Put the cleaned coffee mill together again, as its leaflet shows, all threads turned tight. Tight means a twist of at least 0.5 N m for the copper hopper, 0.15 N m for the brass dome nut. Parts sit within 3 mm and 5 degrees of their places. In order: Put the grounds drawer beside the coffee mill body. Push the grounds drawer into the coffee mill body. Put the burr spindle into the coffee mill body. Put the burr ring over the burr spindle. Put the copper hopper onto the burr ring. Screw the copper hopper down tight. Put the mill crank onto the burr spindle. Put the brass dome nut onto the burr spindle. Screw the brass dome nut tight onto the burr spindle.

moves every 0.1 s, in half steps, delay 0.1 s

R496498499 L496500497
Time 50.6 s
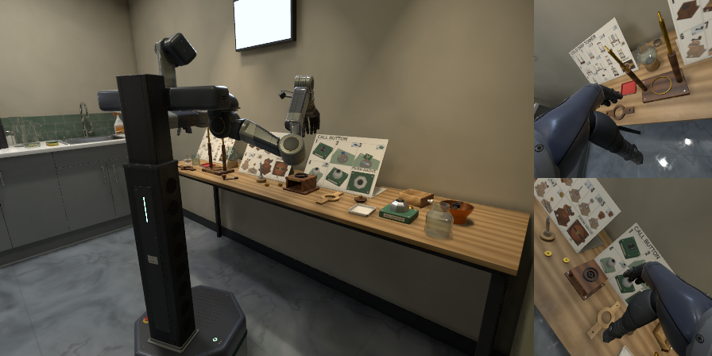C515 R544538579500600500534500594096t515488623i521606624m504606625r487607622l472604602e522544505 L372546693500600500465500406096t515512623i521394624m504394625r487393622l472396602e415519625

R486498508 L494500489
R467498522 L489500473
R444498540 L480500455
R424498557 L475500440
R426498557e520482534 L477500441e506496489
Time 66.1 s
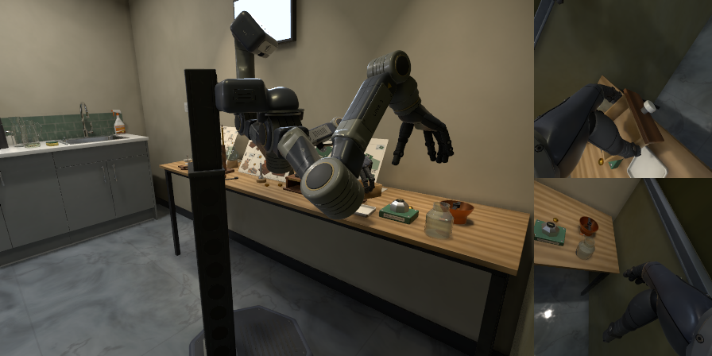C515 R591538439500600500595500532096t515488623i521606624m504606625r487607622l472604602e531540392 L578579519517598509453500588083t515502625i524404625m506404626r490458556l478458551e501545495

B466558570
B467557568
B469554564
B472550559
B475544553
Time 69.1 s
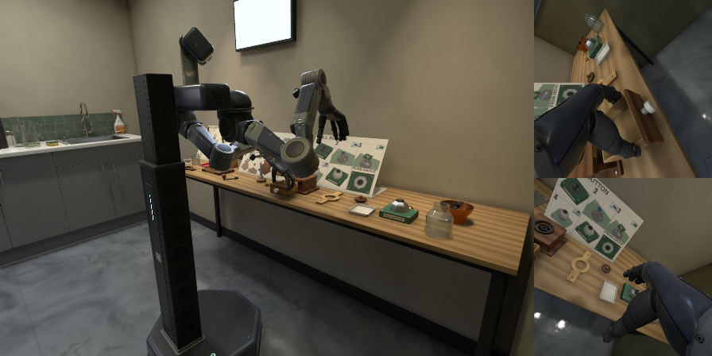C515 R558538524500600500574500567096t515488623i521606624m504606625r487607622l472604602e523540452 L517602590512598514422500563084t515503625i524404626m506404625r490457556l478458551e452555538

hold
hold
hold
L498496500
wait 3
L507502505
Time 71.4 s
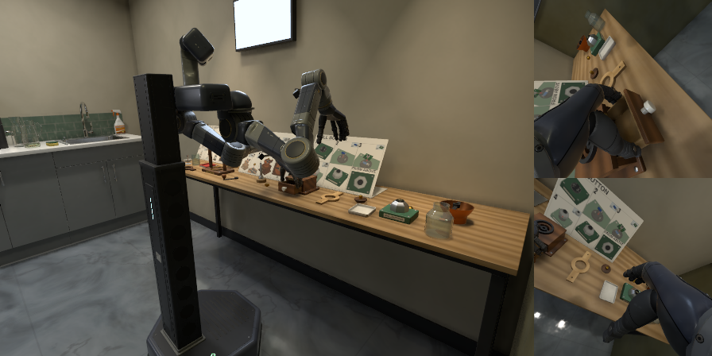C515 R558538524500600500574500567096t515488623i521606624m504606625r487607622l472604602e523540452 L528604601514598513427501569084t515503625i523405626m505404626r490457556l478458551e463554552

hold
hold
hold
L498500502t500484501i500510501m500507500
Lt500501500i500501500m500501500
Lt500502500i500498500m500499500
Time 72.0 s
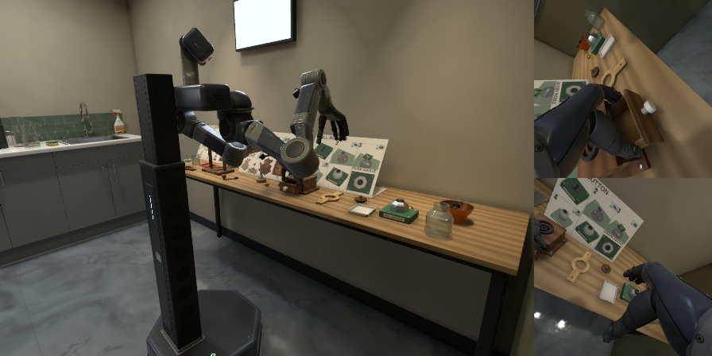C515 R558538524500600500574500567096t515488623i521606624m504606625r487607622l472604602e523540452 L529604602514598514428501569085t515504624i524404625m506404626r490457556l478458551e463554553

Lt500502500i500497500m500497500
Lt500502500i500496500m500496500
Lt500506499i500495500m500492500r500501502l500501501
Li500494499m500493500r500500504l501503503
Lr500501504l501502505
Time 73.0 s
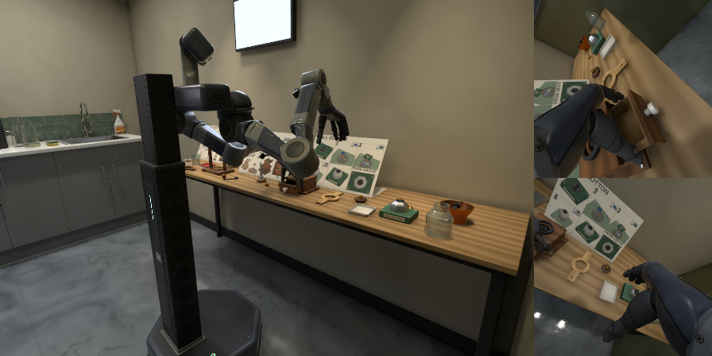C515 R558538524500600500574500567096t515488623i521606624m504606625r487607622l472604602e523540452 L528601602514598514428501569096t515512623i524395624m507394625r490459564l478460557e463553553

L455476489505500495500i500499500r500500502l500500501
L434490485508500491500
L417504484510500492500
L416512484512500492500l501501501e444530451
L420516483509500494500i500499500e443524455
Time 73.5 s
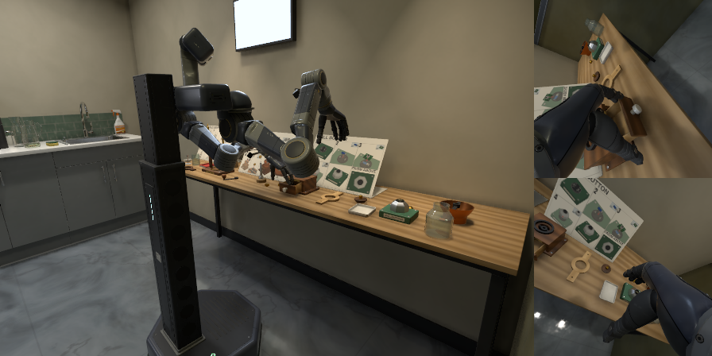C515 R558538524500600500574500567096t515488623i521606624m504606625r487607622l472604602e523540452 L511599599521595522427501569096t515512623i524395625m507394625r490459566l478460559e453558541

L441524489507500495500
L472538499
L500538512
L521522526500500500500
L532508535e534498533
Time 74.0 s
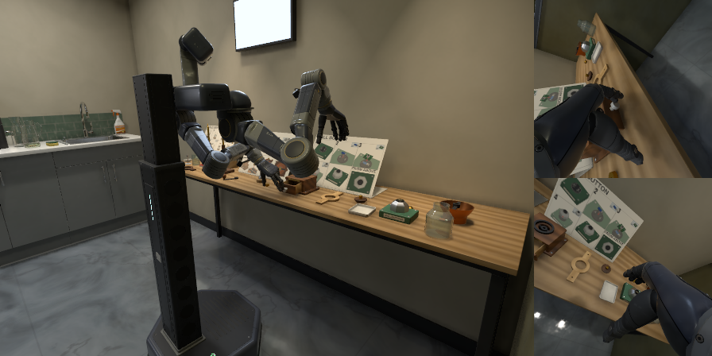C515 R558538524500600500574500567096t515488623i521606624m504606625r487607622l472604602e523540452 L506607600524594525427500569096t515512623i524394624m507394625r490460566l479461559e447563540

L534502537e538492536
L529498532
L520496524
L512498514
L508498510
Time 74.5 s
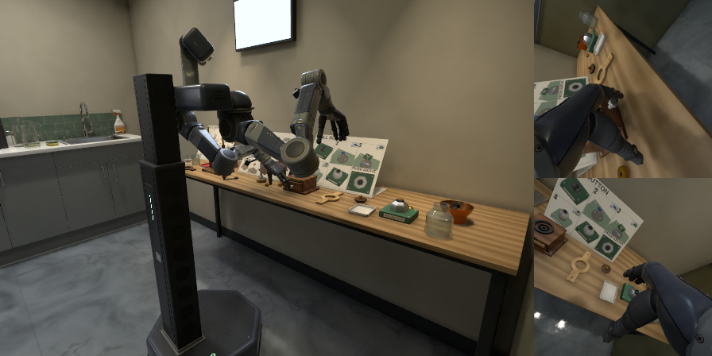C515 R558538524500600500574500567096t515488623i521606624m504606625r487607622l472604602e523540452 L513607608523594525427500569096t515512623i524394624m507394625r490460566l479461559e454562547

L505498507
hold
hold
L487484493500498500500m499499500
L478464490500496500500t500496501i500507501m499505500
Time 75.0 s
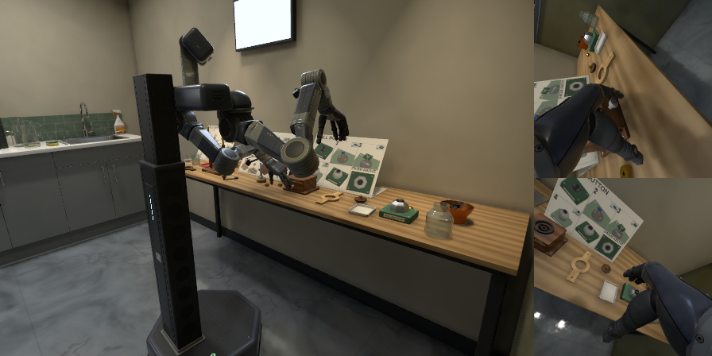C515 R558538524500600500574500567096t515488623i521606624m504606625r487607622l472604602e523540452 L513606608523594525427500568096t515512623i524394624m507394625r490460566l479461559e455562547

L473446505496488501500t500488501i500515501m499513500e510476488
L470436531493476505500t500489501i500514500m500513500e528464503
L468430559490464508500t500487500i500512500m500513500e542458524
L464430583486454510500t500488500i500512500m500512500e553454545
L459444600482446509500t500487500i500513500m500512500e554456559
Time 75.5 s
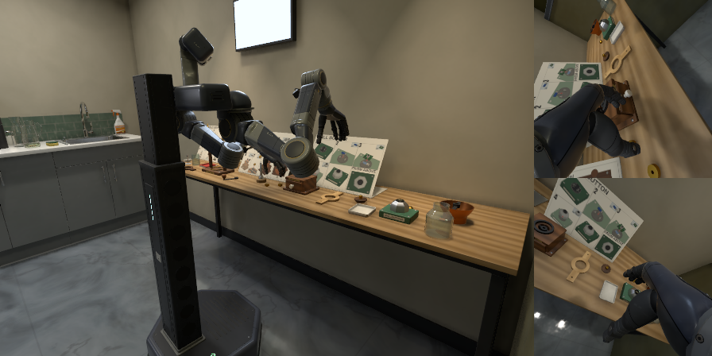C515 R558538524500600500574500567096t515488623i521606624m504606625r487607622l472604602e523540452 L505589619512597522412500547068t515496624i523414625m506412625r490460566l479461559e463553551

L455462608482442507500t500487500i500512500m500512500e548460570
L454474613481438505500t500489500i500512500m500512500e542464577
L454480613481438503500t500490500i500510500m500512500e535468584
L456482606482442501500t500491500i500505500m500506500e527468582
L458484594484450499500t500492500i500503500m500505500e520470577
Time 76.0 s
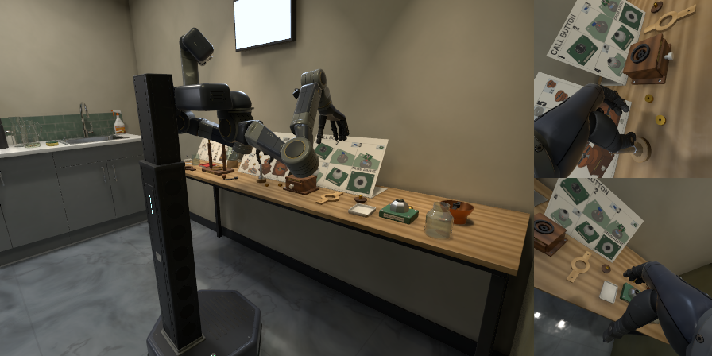C515 R558538524500600500574500567096t515488623i521606624m504606625r487607622l472604602e523540452 L493582648500600507400500492033t515479624i523431625m506430625r490460566l479461559e474542573

L469488569488462498500t500497500m500503500e512478557
L479492545492476499500t500501500i500501500m500501500
L488496520498488500500t500493498i500505499m500504499r500500499
L495498505t500498500i500501500m500501500r500501500
Lt500493498i500503499m500503499r500500499
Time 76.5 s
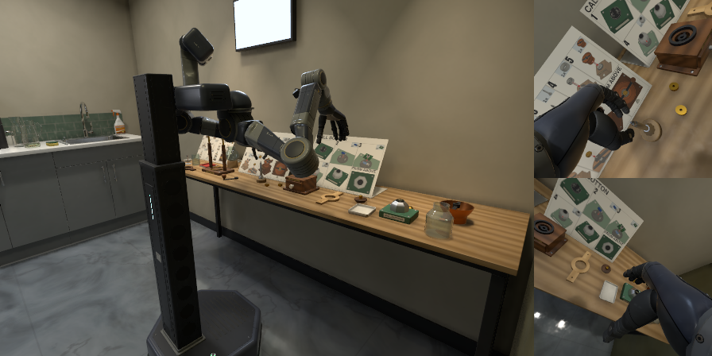C515 R558538524500600500574500567096t515488623i521606624m504606625r487607622l472604602e522540452 L488580659500600500404500472022t515472624i523435625m506434625r490460566l479461559e475539582

Lt500502501i500498501m500499501r500500501
Lr500499500
Lr500500501
Lr500500499
Lr500501500
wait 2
L498516502
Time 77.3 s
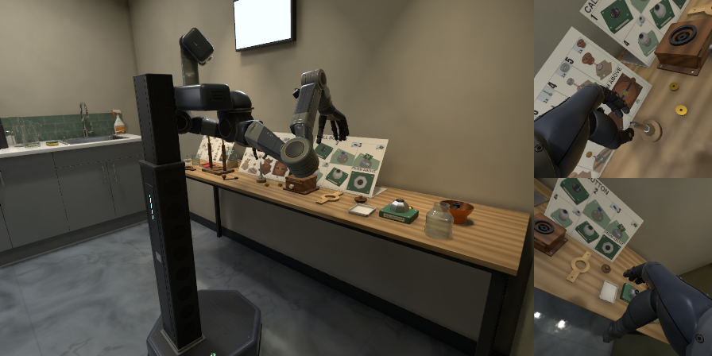C515 R558538524500600500574500567096t515488623i521606624m504606625r487607622l472604602e523540452 L488580659500600500404500472026t515474624i524433626m506433626r490460566l479461559e475539582

L498532502r500499500
L496542499
L498544500e494516497
L498538500
L498530500
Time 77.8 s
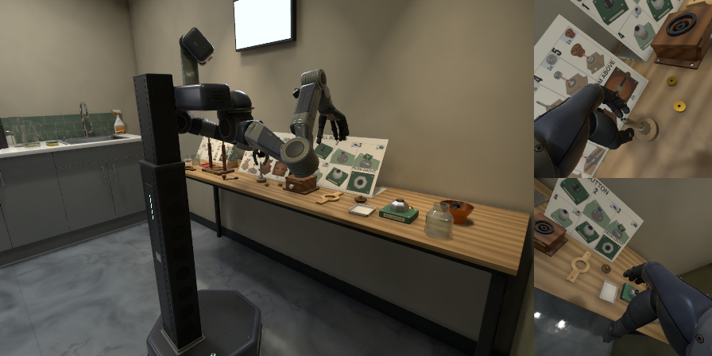C515 R558538524500600500574500567096t515488623i521606624m504606625r487607622l472604602e522540452 L488590659500600500404500472026t515474624i524433626m506433626r490460566l479461559e474544581

L498516500
hold
L496500501
Lt500495500i500506500m500505500
hold
L498498500t500495500i500507500m500506500
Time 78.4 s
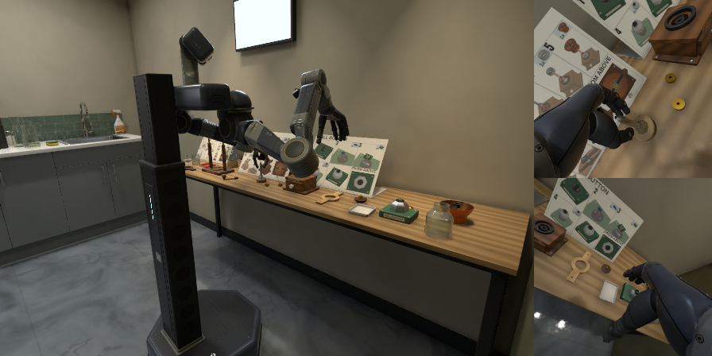C515 R558538524500600500574500567096t515488623i521606624m504606625r487607622l472604602e522540452 L488593659500600500404500472019t515471625i524437626m506436626r490460566l479461559e474545581

Lt500495500i500507500m500506500
Lt500495500i500507500m500506500
Lt500495500i500507500m500506500
Lt500495500i500507499m500506500
Lt500498499i500504499m500502499
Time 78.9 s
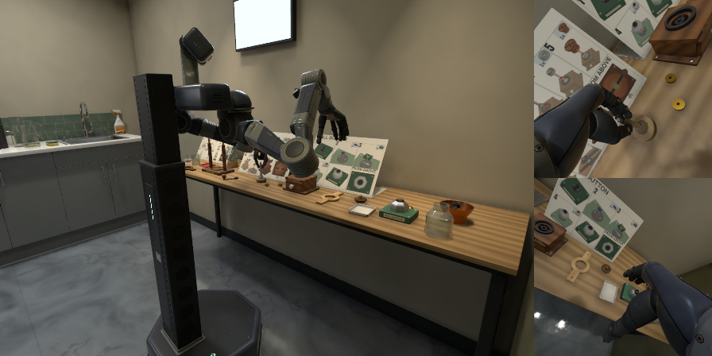C515 R558538524500600500574500567096t515488623i521606624m504606625r487607622l472604602e522540452 L488593659500600500404500472006t515466625i524445627m506444626r490460566l479461559e474545581

Lt501493498i499504498m500503498r500500499l500500499
Lt501488496i498505498m500505497r500500497l500500497
L496496499t501486496i498505498m500506497l501500497
L496476499t501486496i498507498m499507497r500500497
L498454500r500500497l501499498
L498446500i498508497l500500498
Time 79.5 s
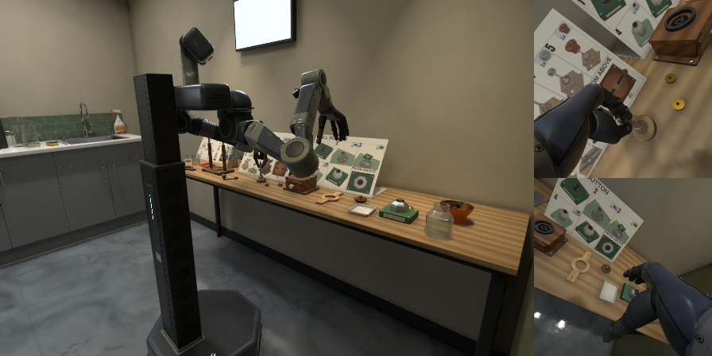C515 R558538524500600500574500567096t515488623i521606624m504606625r487607622l472604602e522540452 L488590659500600500404500472004t515464625i524446626m506444626r490460563l479461556e474544581

L498450502r500500497l500500498e509472508
L498470502r500500497l500500498
hold
Lr500499497l500499498
hold
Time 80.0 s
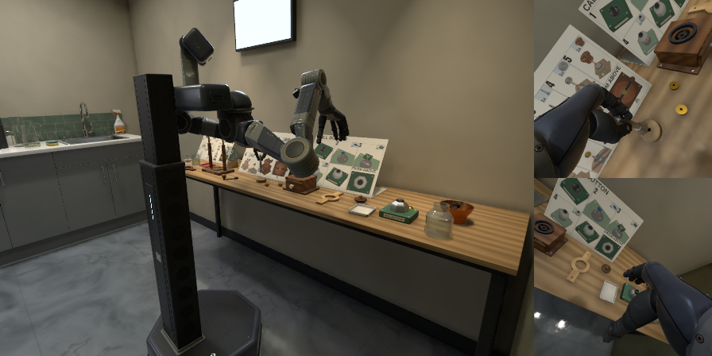C515 R558538524500600500574500567096t515488623i521606624m504606625r487607622l472604602e523540452 L488582659500600500404500472003t515464625i524447626m506444626r490460559l479460553e475540582

L498496498
L513492486498504500500r499499499l500499499
L531486473498506500500
L553478457500512500500
L572472442502516498500r500499499l500499499e499482453
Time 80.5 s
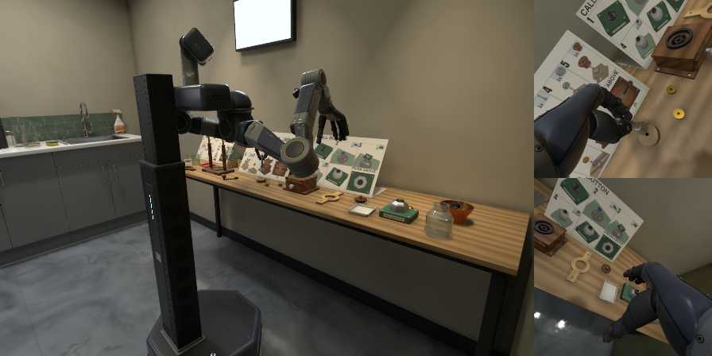C515 R558538524500600500574500567096t515488623i521606624m504606625r487607622l472604602e523540452 L493580655500600499403500475003t515464625i524447626m505444626r490458557l478459551e475539577

L582468432500518498500e498478449
L586466431500518500500e496480455
L586466431500518500500e495482460
L586466431500518500500e496484469
L587470429500520498500e497482475
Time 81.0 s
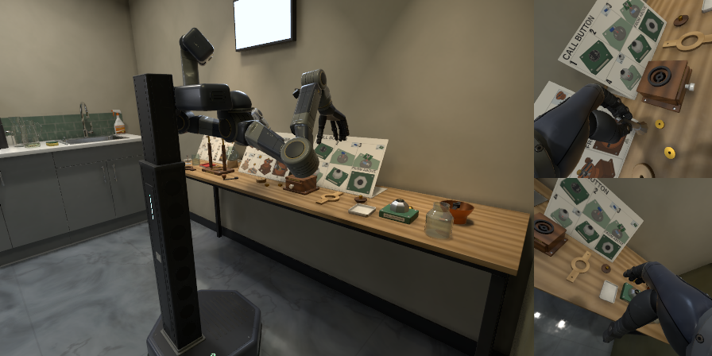C515 R558538524500600500574500567096t515488623i521606624m504606625r487607622l472604602e523540452 L517571637500600500400500492003t515464625i524447626m505444626r490458556l478458551e474534565

L587478429500520498500e497484481
L584488432500518498500e498488487
L575502439500516498500e499496494
L553516455498512498500e498504498
L529526475498506498500e498512500
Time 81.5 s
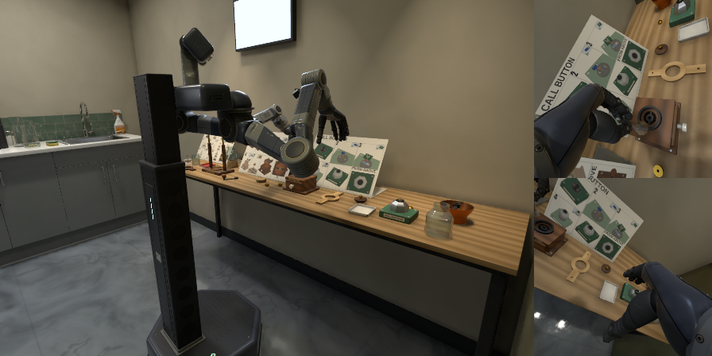C515 R558538524500600500574500567096t515488623i521606624m504606625r487607622l472604602e523540452 L540569619500600500400500509003t515464625i524447626m505444626r490458556l478458551e473532561

L510528490e498514500
L501524496
L496512499
L496504501
hold
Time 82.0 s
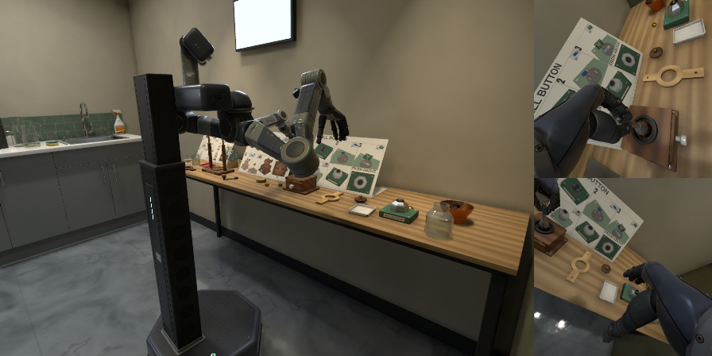C515 R558538524500600500574500567096t515488623i521606624m504606625r487607622l472604602e523540452 L542575616501600500401501511003t515464625i524447626m505444626r490458556l478458551e473534561

hold
L498502502
L498508502
L496510499
L496510499
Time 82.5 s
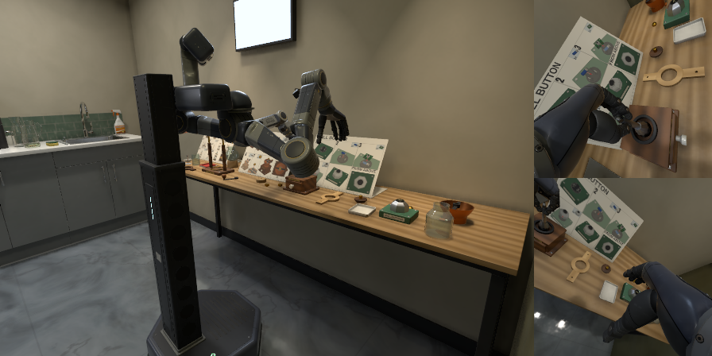C515 R558538524500600500574500567096t515488623i521606624m504606625r487607622l472604602e523540452 L543577617501600500401501511003t515464625i524447626m505444626r490458556l478458551e473535561

L496510501502502500500
L496510501
L496504501500500500500
hold
hold
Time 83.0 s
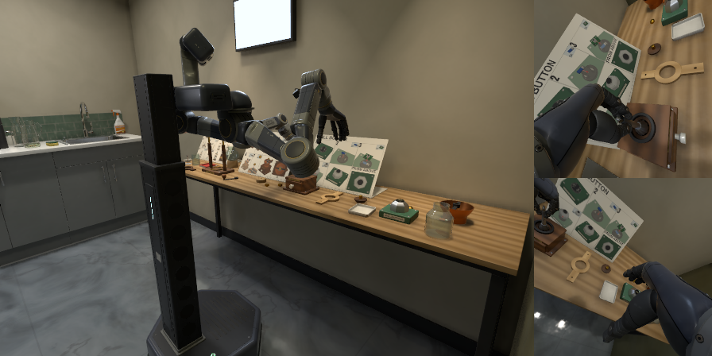C515 R558538524500600500574500567096t515488623i521606624m504606625r487607622l472604602e523540452 L542579617500600500401500511003t515464625i524447626m505444626r490458556l478458551e473537561

hold
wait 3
Le497514504
Le495536513
L496496501e492554523
Le489560528
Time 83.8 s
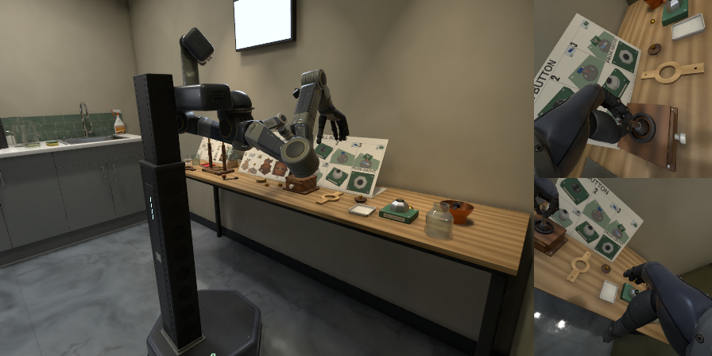C515 R558538524500600500574500567096t515488623i521606624m504606625r487607622l472604602e523540452 L542579617500600500401500511003t515464625i524447626m505444626r490458556l478458551e471544564

Le486558532
Le485554536
Le484550540
Le484546542
Le484540544
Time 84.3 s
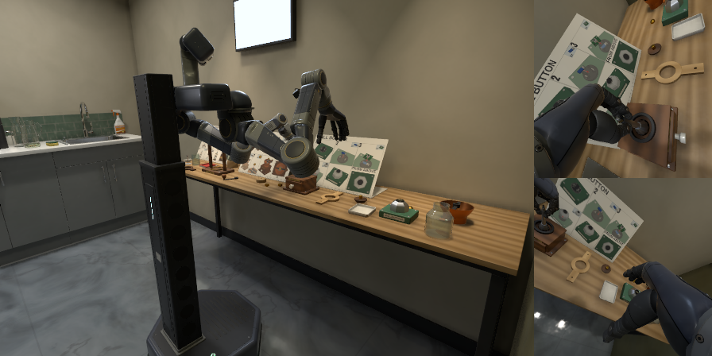C515 R558538524500600500574500567096t515488623i521606624m504606625r487607622l472604602e523540452 L542579617500600500401500511003t515464625i524447626m505444626r490458556l478458551e467558573

Le483536546
Le483532548
Le482528550
L498498500e482524550
Le482520550
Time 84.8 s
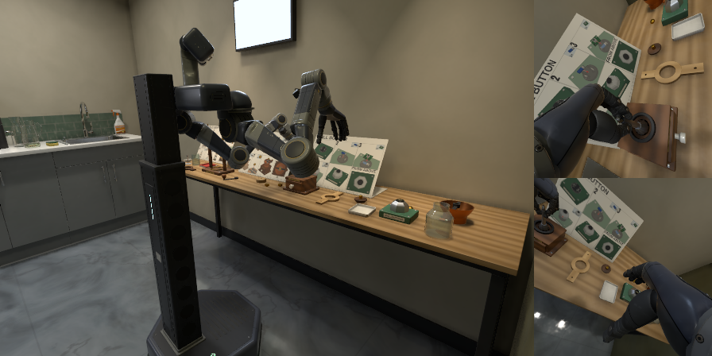C515 R558538524500600500574500567096t515488623i521606624m504606625r487607622l472604602e523540452 L542579617500600500401500511003t515464625i524447626m505444626r490458556l478458551e462567586

Le482516552
Le482512552
Le487508538
hold
hold
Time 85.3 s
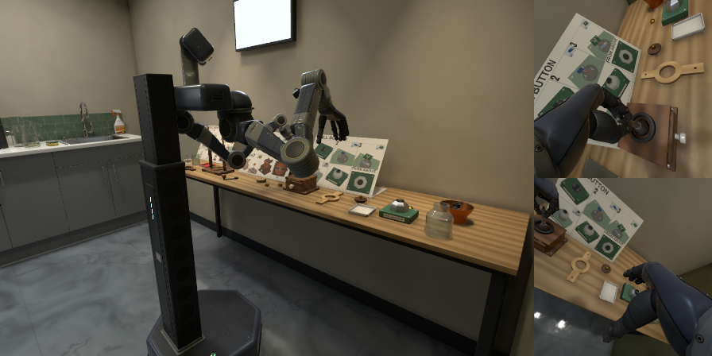C515 R558538524500600500574500567096t515488623i521606624m504606625r487607622l472604602e523540452 L542579617500600500401500511003t515464625i524447626m505444626r490458556l478458551e458570597

hold
hold
Ri498500500m500487500r500495501
Ri496500500m500461491r500472499l501485506
Ri495500500m501443468r501440477l505454502
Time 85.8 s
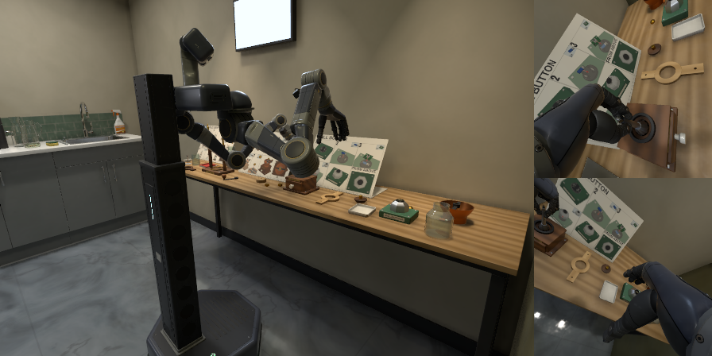C515 R558538524500600500574500567095t515488623i519606624m504590624r487598623l472601604e523540452 L542579617500600500401500511003t515464625i524447626m505444626r490458556l478458551e458570596

Rm502453454r502441452l507437478 L496498499
Ri498500500m502477460r505466447l506453454
Rr503492468l504481457
Rm501499493r500499492l500500479
Rm500500498r500500498l500501493
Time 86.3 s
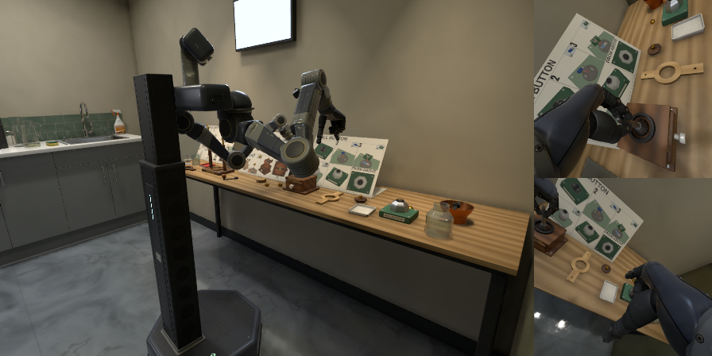C515 R558538524500600500574500567072t515488623i516605624m506544575r491540569l478539562e523540452 L542579617500600500401500511003t515464625i524447626m505444626r490458556l478458551e458570596

R499498506500504500500t500506501i500494501r499501497 Lt501492497i499504498m500504498
R504498521502512500500t500512501i500489501l501500498e506474499 Lt500499500i500501500m500501500
R515498541506526503500t500513501i500488501e516458503 L498490502t500501500i500499500m500499500
R524496566509542506500t500513500i500488500e541448532 L498472502t500502500i500498500m500497500
R532496588511554506500t500510501i500489501m500500499l500500499e562448561 L496452501t500503500i500496500m500496500
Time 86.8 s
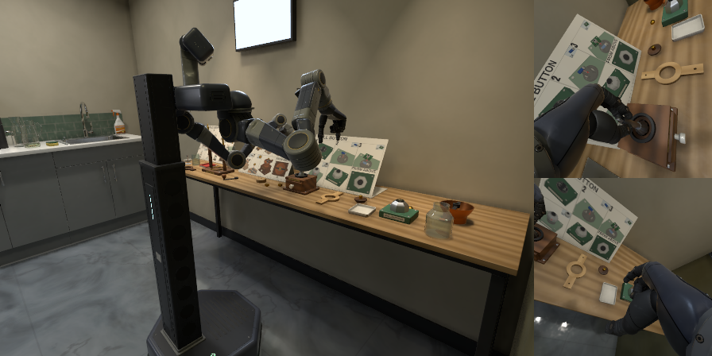C515 R561537532497600504586500552051t515502624i516592625m506544575r490541566l479539560e527532455 L542576617500600500401500511007t515466625i524445626m506443626r490458556l478458551e459569597

R538496601513562505500t500502500i500498500m500500499l500499500e570448584 L491444502t500506500i501490500m500494500r500501501l500501501
R539496607516566503500t500501500i499500500m500499500l500499500e567456596 L480448508500496500500t500505500i500492500m500495500r500502503
R538496609516568501500e559450607 L456468518500492500500t500511499i499487499m500489499r500502506l501502505
R535496604516568499500e545436608 L427488529500488500500t500511499i499487499m501487499l501501503
R530494597515562497500l500501500e532442610 L405494541500484500500l501501506
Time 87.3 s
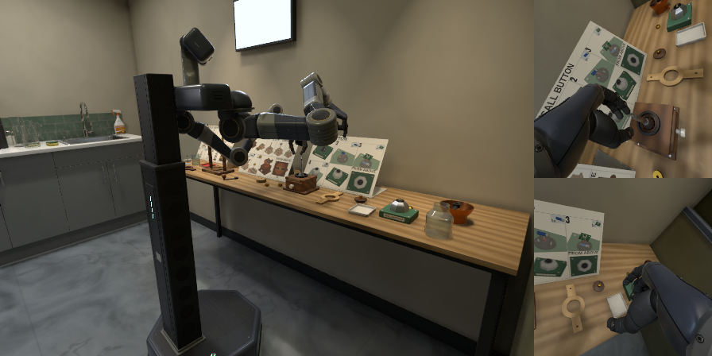C515 R573537561501598518600501493044t515506625i515588625m506543574r490541566l478538560e544517481 L534566621501600500400501506032t515477624i524430625m506430625r490460561l478460554e459568598

R525496582513552496500m500501500e519450595 L391494547500482502500i500495500r500500502
R518498556509536496500e507460569 L387496548498482502500m500499500r500500502l500501504
R511496530507522497500 L387496548498482502500r500500502l500500502
R504496513l501500500 L387496548500482502500r500500502l500500501
L398496544502482502500r500500502e458522539
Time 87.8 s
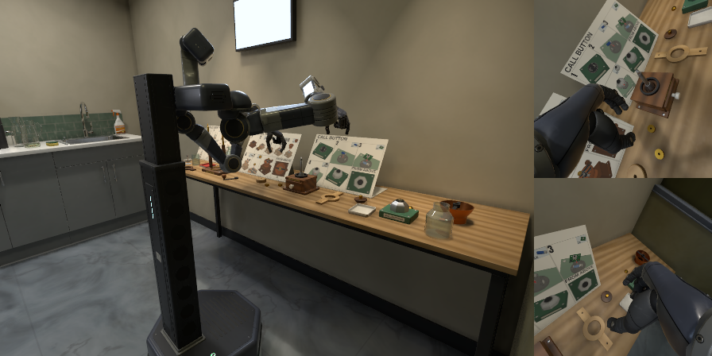C515 R578536576509597524593500464045t515506624i515588625m506544574r490541566l478539560e546509497 L504565634501600500401501488041t514482624i524425625m506425625r490460564l478461559e450577602

L422496534500486502500e438520568
L442498526500492502500e428514578
L451500521498492502500e432508567
L452500519498492500500e439506552
L438498525500490500500e429504552
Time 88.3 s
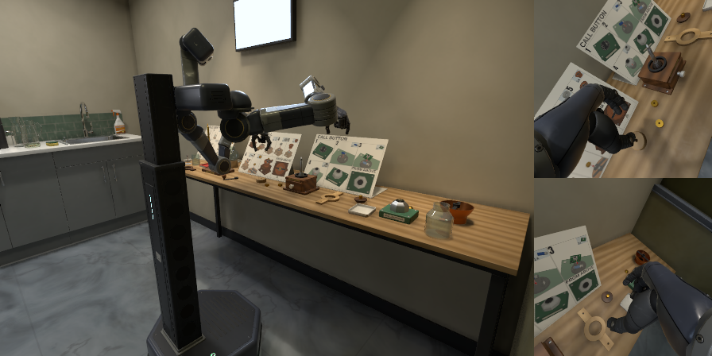C515 R578536576509597524593500464045t515506624i515588625m506544574r490541566l479539559e546509497 L487565641500600500402501478042t514482624i524425625m506425625r490460566l478461559e432581619

L416496535500486500500e408500558
L396496543498484500500e392496553
R496498499 L389496548498482500500e391494538
L389496548500480500500e398494523
L394496545500482502500e408494513
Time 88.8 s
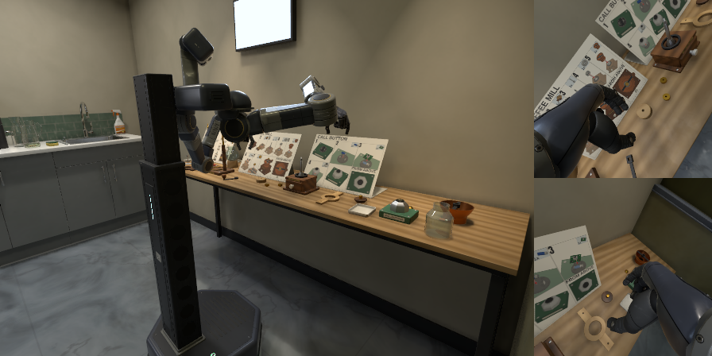C515 R578536576509597524593500464045t515506624i515588625m506544574r490541566l479539559e546509497 L461564653501600500407501463041t514482624i524425625m506425625r490460566l478461559e405581630

L411496538500484502500e421492507
L436496529500488500500e438490503
L460498517500494500500e461492501
Le484496501
hold
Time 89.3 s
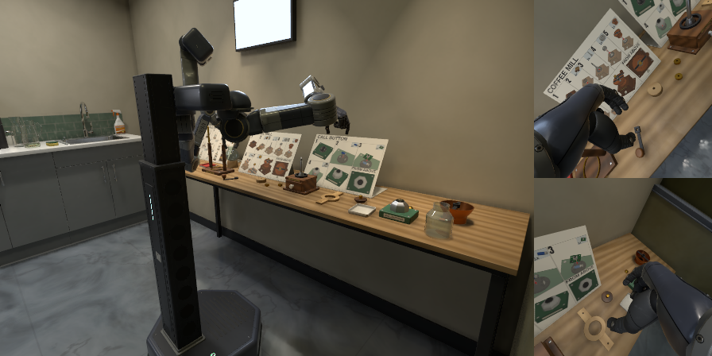C515 R578536576509597524593500464045t515506624i515588625m506544574r490541566l479539559e546509497 L446564659500600500411500455041t514482624i524425625m506425625r490460566l478461559e390579631

hold
L498498500
hold
hold
R498500498
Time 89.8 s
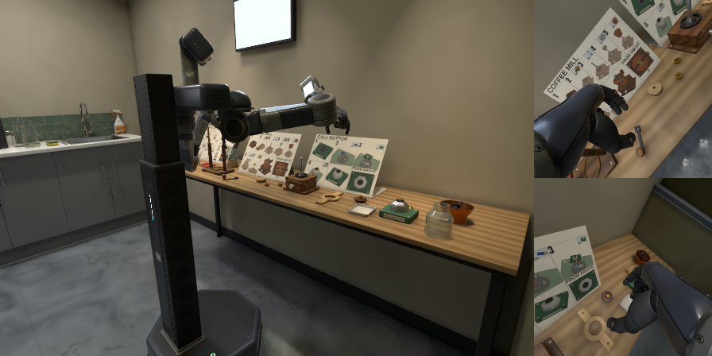C515 R578536576509597524593500464045t515506624i515588625m506544574r490541566l479539559e546509497 L446563659500600500411500455041t514482624i524425625m506425625r490460566l478461559e390579631

hold
hold
R498498498
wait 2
Re503512507
Re506532511
Re506540520
hold
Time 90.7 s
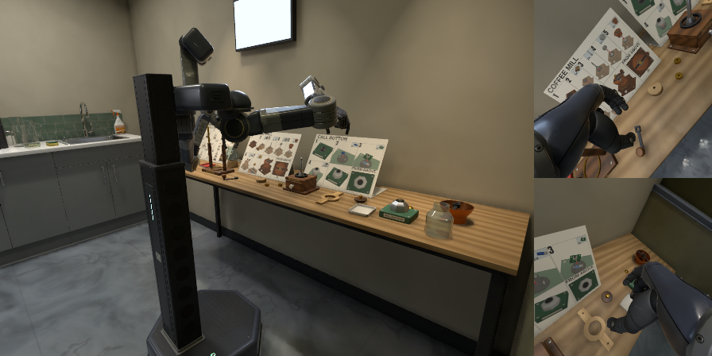C515 R578536575509597525593500465045t515506624i515588625m506544574r490541566l479539559e547514499 L446563659500600500411500455041t514482624i524425625m506425625r490460566l478461559e390579631

hold
R498498498
hold
hold
hold
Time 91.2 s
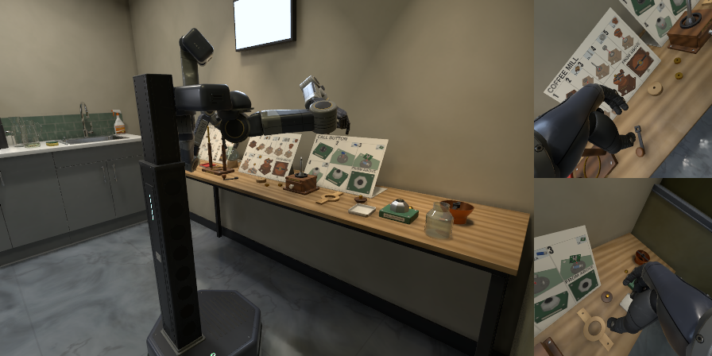C515 R578536575509597524593500464045t515506624i515588625m506544574r490541566l479539559e547515499 L446563659500600500411500455041t514482624i524425625m506425625r490460566l478461559e390579631

B502503505
B507509514
B512516526
B517523537
B522530548
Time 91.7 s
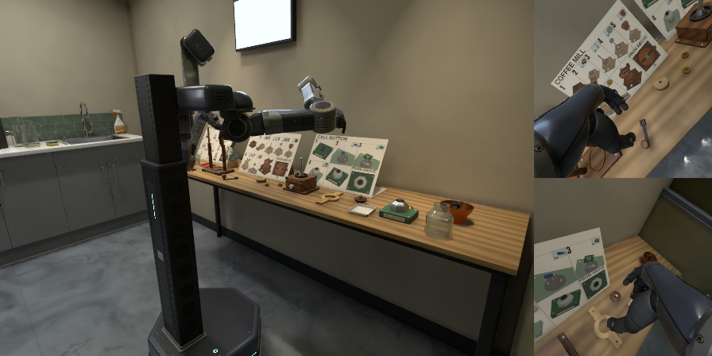C515 R574537594507596525596501471045t515506624i515588625m506544574r490541566l479539559e548515516 L436563668500600500414500449041t514482624i524425625m506425625r490460566l478461559e382579636

B526537557
B528542565
B530545570
B532547574
B533549577
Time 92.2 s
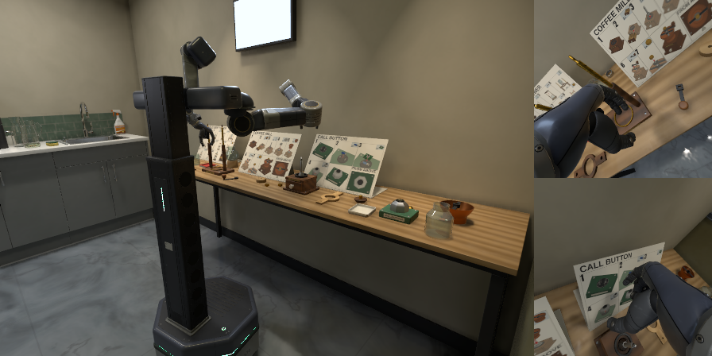C515 R548536657501597526600500496045t515506624i515588625m506544574r490541566l479539559e543515575 L396563695500600500430500429041t514482624i524425625m506425625r490460566l478461559e352579650

L498500498 B533550578
B532549576
B531546572
B529542567
B526538560
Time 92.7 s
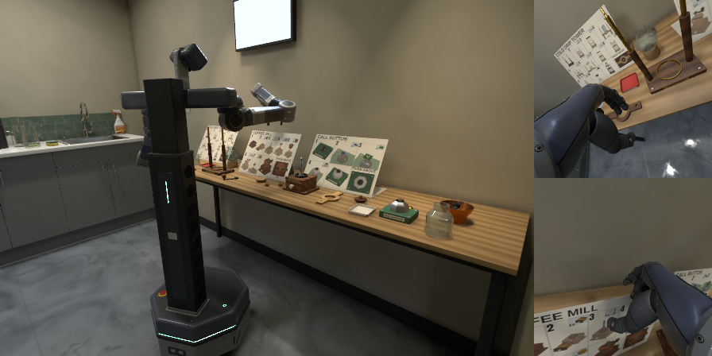C515 R501536718494597525597500524045t515506624i515588625m506544574r490541566l479539559e519515637 L345564712500600500452500412041t514482624i524425625m506425625r490460566l478461559e315579656

B522533552
B518526542
B514519531
B509512519
B504505508
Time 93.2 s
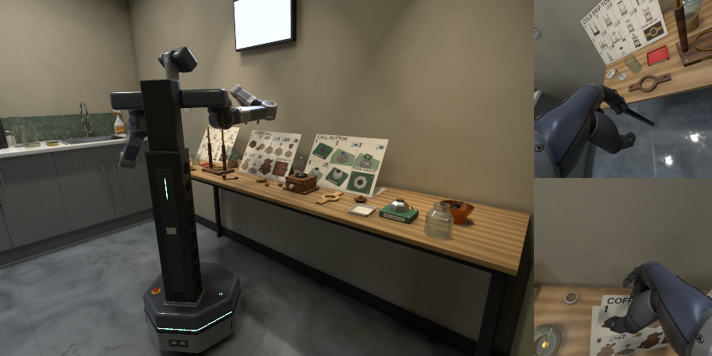C515 R470536742490597524593500538045t515506624i515588625m506544574r490541566l479539559e501515665 L317564714501600500465500406041t514482624i524425625m506425625r490460566l478461559e296579655

hold
hold
hold
hold
hold
